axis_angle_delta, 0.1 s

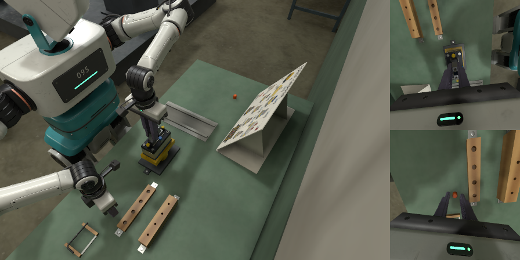R 382 -247 34, 0 0 -100, 97 -26 0, 32. L 386 15 173, 0 -1 -100, -100 0 0, 15. Base. Camera 781 -351 882, -31 52 -80, 86 52 1

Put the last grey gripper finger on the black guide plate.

right position: 0.0 0.0 -1.6; rotation: 0.51 -0.59 0.63 0.1
left position: 0.0 0.0 0.0; rotation: -0.17 0.99 0.01 0.1; gripper: 0.8
base: 0.0 0.0 0.0
